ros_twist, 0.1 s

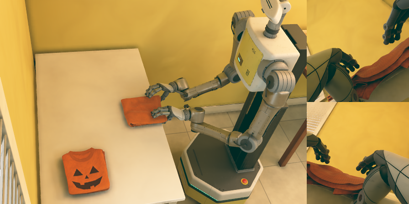R 544 -119 788, 74 48 -47, 53 0 85, 84, tips 10 1 134, 25 101 136, 6 102 136, -11 103 131. L 547 10 783, 85 0 -53, -53 0 -85, 86, tips 10 0 133, 25 -102 135, 7 -102 135, -11 -102 132. Base. Camera 1049 1306 2365, -23 -65 -72, -97 21 12

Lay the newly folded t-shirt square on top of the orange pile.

right_twist: {linear: {x: 0.000, y: 0.000, z: 0.000}, angular: {x: 0.00, y: 0.00, z: 0.00}}
right_gripper: {position: 0.085}
right_thumb: {thumb_x: 0.000, thumb_y: 0.000, thumb_z: 0.000}
right_index: {index_x: 0.000, index_y: 0.000, index_z: 0.000}
right_middle: {middle_x: 0.000, middle_y: 0.000, middle_z: 0.000}
right_ring: {ring_x: 0.000, ring_y: 0.000, ring_z: 0.000}
left_twist: {linear: {x: 0.000, y: 0.000, z: 0.000}, angular: {x: 0.00, y: 0.00, z: 0.00}}
left_gripper: {position: 0.085}
left_thumb: {thumb_x: 0.005, thumb_y: -0.015, thumb_z: 0.000}
left_index: {index_x: 0.000, index_y: 0.016, index_z: -0.002}
left_middle: {middle_x: 0.000, middle_y: 0.012, middle_z: -0.003}
left_ring: {ring_x: 0.000, ring_y: 0.000, ring_z: 0.000}
cmd_vel: {linear: {x: 0.000, y: 0.000}, angular: {z: 0.00}}
